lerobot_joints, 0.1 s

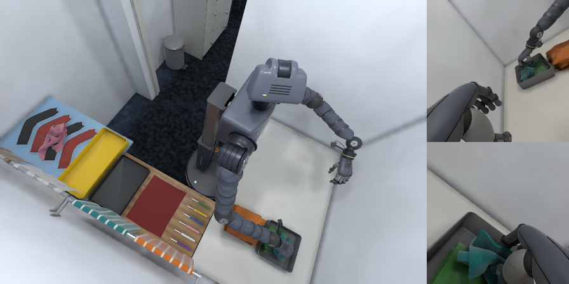R joints 18 32 -28 67 26 -23 15, 613 -330 857, 24 2 -97, 97 6 24, 6, tips 12 36 123, 21 57 126, 7 58 127, -13 52 121, -28 51 109. L joints 54 34 -55 72 100 -56 -56, 622 117 1078, 9 -26 -96, -31 91 -27, 48, tips 15 -16 124, 21 -79 125, 4 -78 125, -13 -79 121, -28 -81 109. Torso joints 890. Base. Camera 48 -497 2085, -10 38 -92, 85 51 12
{"right_j1.pos": 18.1, "right_j2.pos": 31.9, "right_j3.pos": -28.3, "right_j4.pos": 66.8, "right_j5.pos": 26.0, "right_j6.pos": -23.2, "right_j7.pos": 14.9, "right_grip.pos": 7, "right_thumb_x.pos": 12.2, "right_thumb_y.pos": 35.9, "right_thumb_z.pos": 123.4, "right_index_x.pos": 21.5, "right_index_y.pos": 56.7, "right_index_z.pos": 125.7, "right_middle_x.pos": 6.6, "right_middle_y.pos": 57.9, "right_middle_z.pos": 126.6, "right_ring_x.pos": -12.8, "right_ring_y.pos": 52.5, "right_ring_z.pos": 121.4, "right_little_x.pos": -27.7, "right_little_y.pos": 51.1, "right_little_z.pos": 109.4, "left_j1.pos": 54.2, "left_j2.pos": 34.5, "left_j3.pos": -54.9, "left_j4.pos": 72.1, "left_j5.pos": 100.1, "left_j6.pos": -56.3, "left_j7.pos": -55.7, "left_grip.pos": 50, "left_thumb_x.pos": 15.0, "left_thumb_y.pos": -15.5, "left_thumb_z.pos": 124.3, "left_index_x.pos": 21.0, "left_index_y.pos": -78.5, "left_index_z.pos": 125.2, "left_middle_x.pos": 3.8, "left_middle_y.pos": -78.4, "left_middle_z.pos": 124.9, "left_ring_x.pos": -12.6, "left_ring_y.pos": -78.6, "left_ring_z.pos": 121.5, "left_little_x.pos": -27.5, "left_little_y.pos": -80.9, "left_little_z.pos": 109.4, "t1.pos": 890.3, "forward.pos": 0.0, "left.pos": 0.0, "turn_left.pos": 0.0}

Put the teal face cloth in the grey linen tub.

{"right_j1.pos": 17.6, "right_j2.pos": 32.5, "right_j3.pos": -29.0, "right_j4.pos": 67.1, "right_j5.pos": 27.3, "right_j6.pos": -25.7, "right_j7.pos": 15.0, "right_grip.pos": 0, "right_thumb_x.pos": 21.7, "right_thumb_y.pos": 79.4, "right_thumb_z.pos": 98.0, "right_index_x.pos": 19.8, "right_index_y.pos": 31.0, "right_index_z.pos": 112.8, "right_middle_x.pos": 5.3, "right_middle_y.pos": 41.0, "right_middle_z.pos": 117.8, "right_ring_x.pos": -11.9, "right_ring_y.pos": 46.8, "right_ring_z.pos": 119.1, "right_little_x.pos": -27.8, "right_little_y.pos": 51.0, "right_little_z.pos": 109.4, "left_j1.pos": 54.2, "left_j2.pos": 34.5, "left_j3.pos": -54.9, "left_j4.pos": 72.1, "left_j5.pos": 100.1, "left_j6.pos": -56.3, "left_j7.pos": -55.7, "left_grip.pos": 50, "left_thumb_x.pos": 15.1, "left_thumb_y.pos": -15.6, "left_thumb_z.pos": 124.3, "left_index_x.pos": 21.3, "left_index_y.pos": -79.1, "left_index_z.pos": 125.4, "left_middle_x.pos": 4.5, "left_middle_y.pos": -79.2, "left_middle_z.pos": 125.6, "left_ring_x.pos": -12.6, "left_ring_y.pos": -78.7, "left_ring_z.pos": 121.4, "left_little_x.pos": -27.4, "left_little_y.pos": -80.9, "left_little_z.pos": 109.4, "t1.pos": 890.3, "forward.pos": 0.2, "left.pos": 0.0, "turn_left.pos": 0.0}
